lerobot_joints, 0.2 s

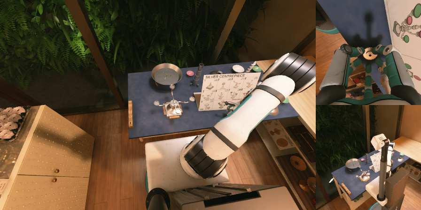R joints 57 49 100 1 33 22, 351 -448 61, 0 2 -100, 17 -98 -2, 40, tips 0 -28 147, 27 -9 147, 16 22 147, -16 23 147, -26 -9 147. Torso joints 745. Base. Camera 9 174 896, 52 -7 -85, -14 -99 0
{"j1.pos": 57.4, "j2.pos": 48.5, "j3.pos": 99.7, "j4.pos": 1.2, "j5.pos": 32.6, "j6.pos": 21.6, "grip.pos": 25, "thumb_x.pos": 0.0, "thumb_y.pos": -28.1, "thumb_z.pos": 146.6, "index_x.pos": 26.6, "index_y.pos": -8.7, "index_z.pos": 146.8, "middle_x.pos": 16.2, "middle_y.pos": 22.0, "middle_z.pos": 146.8, "ring_x.pos": -16.2, "ring_y.pos": 22.7, "ring_z.pos": 146.6, "little_x.pos": -26.4, "little_y.pos": -8.7, "little_z.pos": 146.7, "t1.pos": 744.7, "forward.pos": 0.0, "left.pos": 0.0, "turn_left.pos": 0.0}

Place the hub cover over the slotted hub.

{"j1.pos": 58.4, "j2.pos": 52.0, "j3.pos": 96.1, "j4.pos": 0.9, "j5.pos": 32.2, "j6.pos": 20.9, "grip.pos": 25, "thumb_x.pos": 0.0, "thumb_y.pos": -28.5, "thumb_z.pos": 147.1, "index_x.pos": 26.9, "index_y.pos": -8.8, "index_z.pos": 147.0, "middle_x.pos": 16.4, "middle_y.pos": 22.3, "middle_z.pos": 147.0, "ring_x.pos": -16.0, "ring_y.pos": 22.9, "ring_z.pos": 147.1, "little_x.pos": -27.0, "little_y.pos": -9.1, "little_z.pos": 147.2, "t1.pos": 744.7, "forward.pos": -0.1, "left.pos": 0.1, "turn_left.pos": 0.0}
